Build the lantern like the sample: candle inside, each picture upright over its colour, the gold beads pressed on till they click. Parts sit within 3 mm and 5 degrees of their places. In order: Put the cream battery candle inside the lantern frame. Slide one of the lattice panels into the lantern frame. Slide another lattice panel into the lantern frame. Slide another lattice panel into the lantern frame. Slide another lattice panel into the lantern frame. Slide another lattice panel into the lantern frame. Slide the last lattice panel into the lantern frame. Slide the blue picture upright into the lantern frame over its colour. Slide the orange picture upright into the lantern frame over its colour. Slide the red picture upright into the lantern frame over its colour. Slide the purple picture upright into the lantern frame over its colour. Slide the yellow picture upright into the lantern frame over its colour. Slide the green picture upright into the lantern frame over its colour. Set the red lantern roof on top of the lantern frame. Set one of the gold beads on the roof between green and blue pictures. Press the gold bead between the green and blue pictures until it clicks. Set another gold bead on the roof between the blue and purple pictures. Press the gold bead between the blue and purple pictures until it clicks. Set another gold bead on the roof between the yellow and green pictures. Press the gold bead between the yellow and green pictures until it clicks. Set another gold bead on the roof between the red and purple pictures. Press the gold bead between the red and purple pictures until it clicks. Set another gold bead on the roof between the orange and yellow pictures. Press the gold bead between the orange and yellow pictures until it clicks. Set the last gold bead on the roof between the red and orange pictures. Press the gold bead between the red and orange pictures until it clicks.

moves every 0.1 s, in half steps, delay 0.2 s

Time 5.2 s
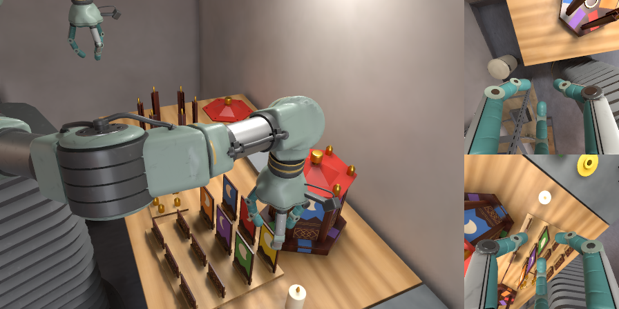C536 R528633362499600501415500447052t500466647i529517647m471517647e467563326 L392608522500600500569500427043t500530647i525485647m475485647e325561538

R556552450499464497500
R538562465499476497500
R519568482500486500500
R505562493
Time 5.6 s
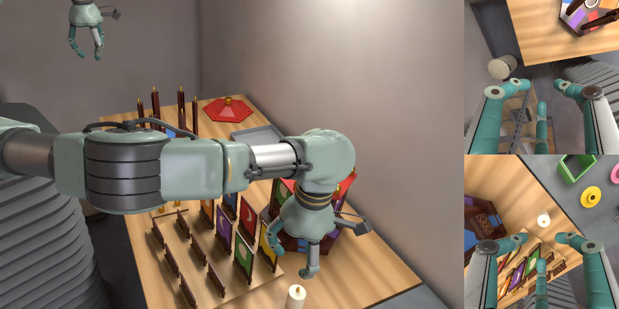C536 R537640355500600500426500433052t500466647i529517647m471517647e471567331 L392608522500600500569500427043t500530647i525485647m475485647e325561538

R496550499
R496530499
R496516501
hold
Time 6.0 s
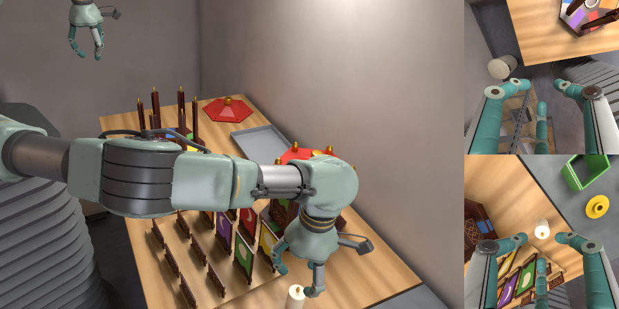C536 R537650354499600500427499431052t500466647i529517647m471517647e473572332 L392608522500600500569500427043t500530647i525485647m475485647e324561538

R496500501
hold
hold
hold
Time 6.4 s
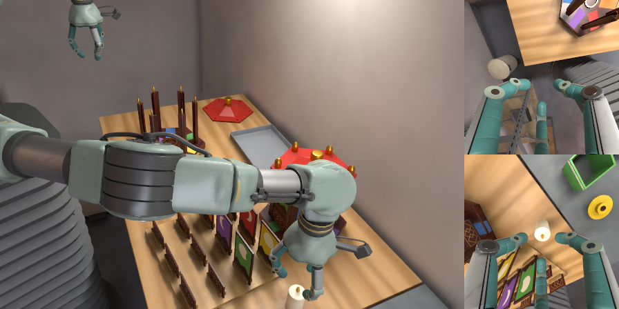C536 R537651354499600500427500431052t500466647i529517647m471517647e473572332 L392608522500600500569500427043t500530647i525485647m475485647e324561538

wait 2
R494494500 L496498501
R492492499 L494496500
hold
R494492500
hold
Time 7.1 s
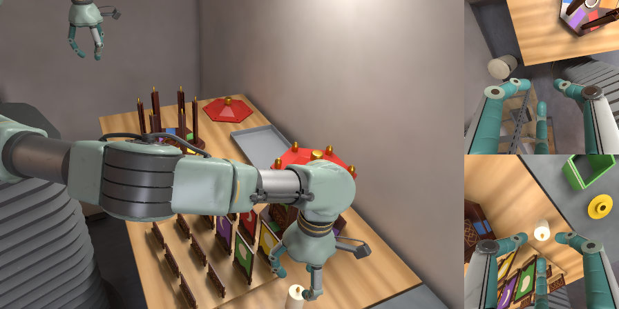C536 R537651354499600500427500431052t500466647i529517647m471517647e473572332 L392608522500600500569500427043t500530647i525485647m475485647e324561538

L497498501
hold
hold
R498506499499500497500
R498518499
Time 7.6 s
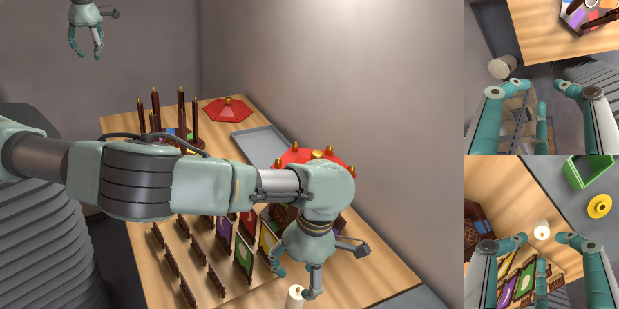C536 R537651354499600500427500431052t500466647i529517647m471517647e473572332 L392607522500600500569500427043t500530647i525485647m475485647e324561538

R498534499
R498546499e511528510
R498550499
R498548499t500504500i496498500m504498500
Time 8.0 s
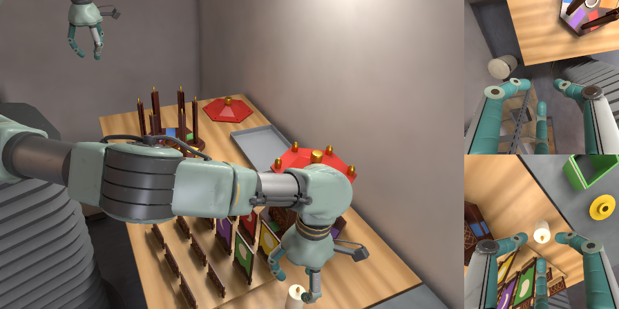C536 R537656354500600500427500431052t500466647i529517647m471517647e473574332 L392607522500600500569500427043t500530647i525485647m475485647e324561538

R496540499t500511500i495497500m505497500
R496530499e510508519
R496518499t500505500i495497500m505497500
Rt500502500i495497500m505497500
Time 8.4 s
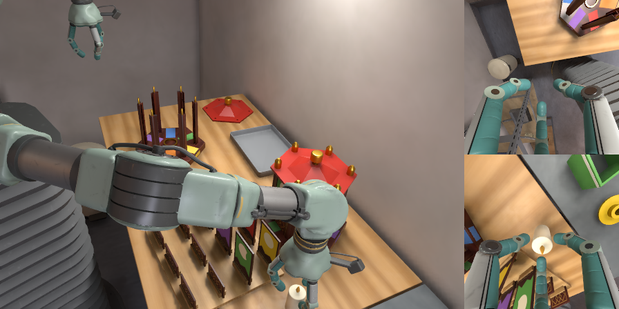C536 R537664354500600500427500431039t500475647i525514647m475514647e475577334 L392607522500600500569500427043t500530647i525485647m475485647e324561538

Rt500506498i491495497m509495497
Rt500516494i481489491m519490491
Rt500517493i481489490m519490490
Rt500513494i485491492m515491492
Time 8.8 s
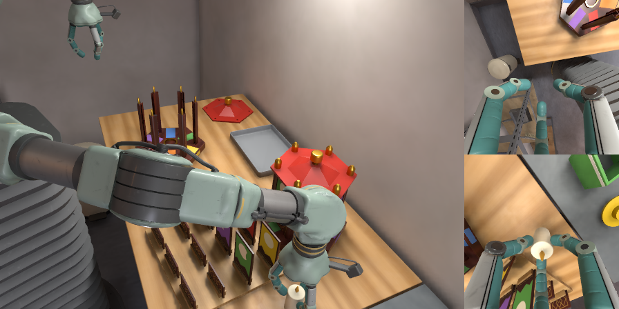C536 R537665354500600500427500431031t500478646i521512646m479512646e475577334 L392607522500600500569500427043t500530647i525485647m475485647e324561538

Rt500510496i488493494m512493494
Rt500508497i490494496m510494496
R497488501t500507497i492495496m508495496
R497476501
R496452501t500506498i492495497m508495497
R496422501t500507497i491495496m509494496
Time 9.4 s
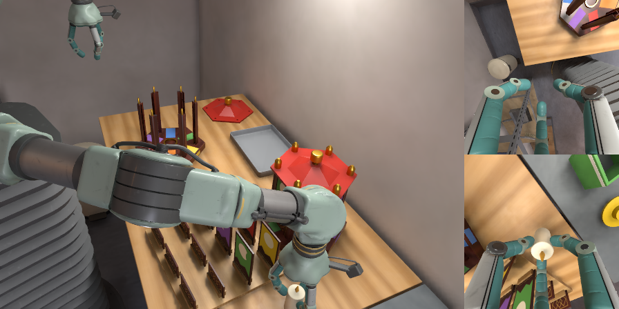C536 R538664354500600500427500431031t500478646i521512646m479512646e475577334 L392607522500600500569500427043t500530647i525485647m475485647e324561538

R481402495t500510496i487493494m513492494
R455400484e463478438
R432416475i488493495e446508408
R419442471e443548399
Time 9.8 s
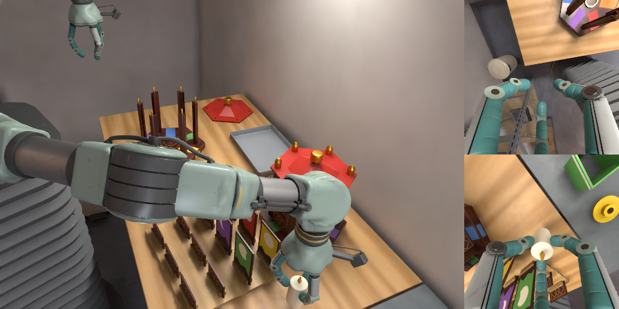C536 R537653354501600500427500431031t500478646i521512646m479512646e471571329 L392607522500600500569500427043t500530647i525485647m475485647e324561538

R419462471e449580411
R420476473e456622429
R416482480m512493495e460646447
R403482486e459644462
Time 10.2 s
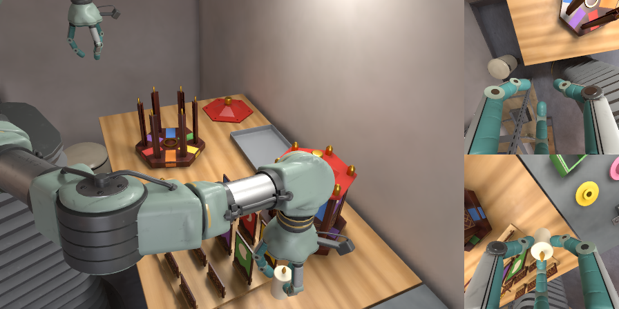C536 R523643348501600500427501431031t500478646i520512646m479512646e462583313 L392607522500600500569500427043t500530647i525485647m475485647e324561538

R387482484499502502500
R370478493499504502500
R358478521499504502500t500509496i489494495m512494495e450538463
R351482552499504502500
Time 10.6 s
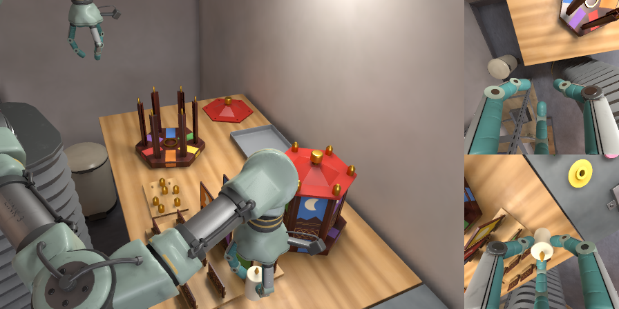C536 R510641347501600500428501431031t500478646i520512646m479512646e454604306 L392608522500600500569500427043t500530647i525485647m475485647e324561538

R352486580
R367486596499502502500
R392484599t500511496i487492495m514492494
R414480596499502502500
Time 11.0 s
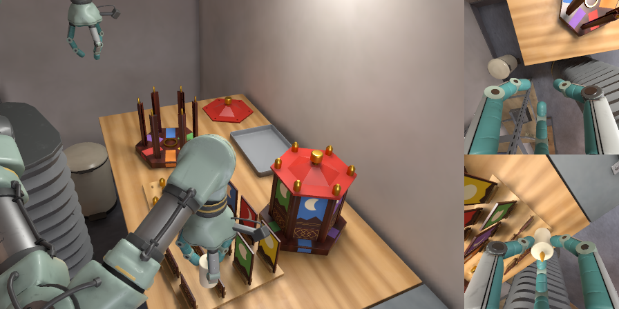C536 R487639356501600500426501433031t500478646i520512646m479512646e450608303 L392607522500600500569500427043t500530647i525485647m475485647e324561538

R434480582
R456482563t500510496i488493495m512493495e544466537
R472486541t500508497i491495496m510495496e530468524
R485488531t500506498i493496497m507496497e523468519
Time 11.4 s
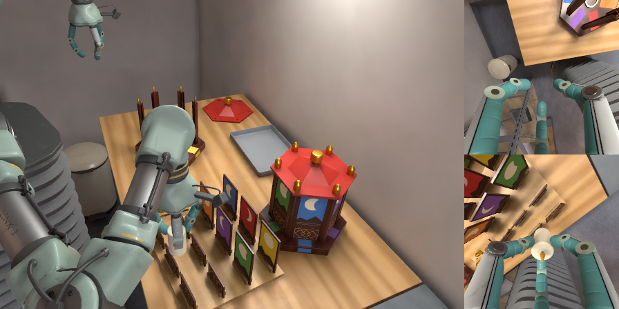C536 R473636372501600499425501433031t500479646i521512646m479512646e457603309 L392608522500600500569500427043t500530647i525485647m475485647e325561538

R489488526t500505498i494497498m506497498
R490488526t500504498i495497498m505497498e519468513
R490488526i496497498m505497498
R491490524t500504498m504498498
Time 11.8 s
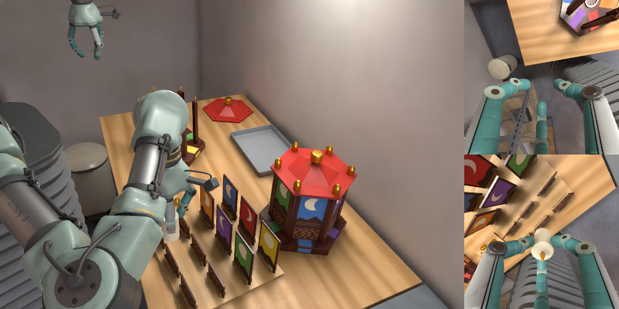C536 R472635377501600500425500433032t500478646i521513646m479513646e461597312 L392607522500600500569500427043t500530647i525485647m475485647e324561538

R492488523500502500500t500505498i493496497m507496497
R491488524t500508497i490494496m510494496
R491488524t500511495i486492493m514492493
R490488526t500512495i485492493m515492493
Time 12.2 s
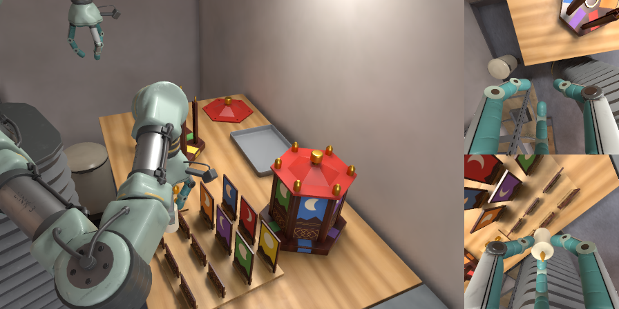C536 R471633381500600500425500434032t500478646i521513646m479513646e464597316 L392607522500600500569500427043t500530647i525485647m475485647e324561538

R489484543t500511496i486492494m514492494
R484476567t500512495i485492493m515491493
R482466591502502501500
R478458613t500511495i486493494m514492494
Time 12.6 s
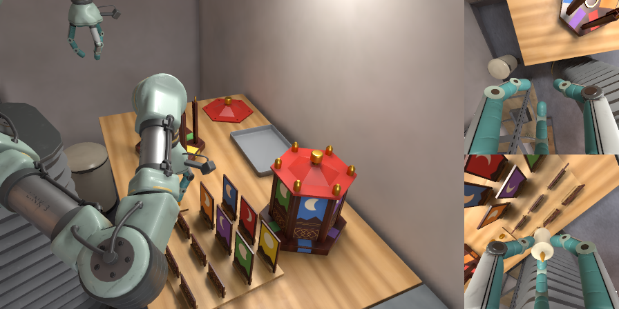C536 R470631387500600500425500434030t500479646i520512646m479512646e470601325 L392607522500600500569500427043t500530647i525485647m475485647e324561538

R474450635t500510496i487493495m513493495
R473444650500502500500i488493495m512493495
R470442657t500509496
R470440659501504498500i489493495
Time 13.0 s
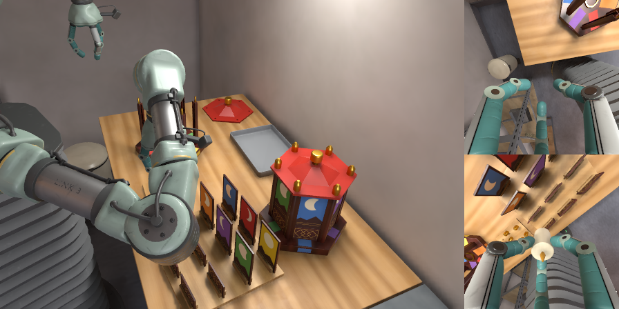C536 R467625405499600500424500435031t500479646i520513646m479513646e480599349 L392608522500600500569500427043t500530647i525485647m475485647e324561538

R469440661t500508497i490494496m511494496
R471442662
R472442660
R472446660500502500500t500507497i490495496m510494496
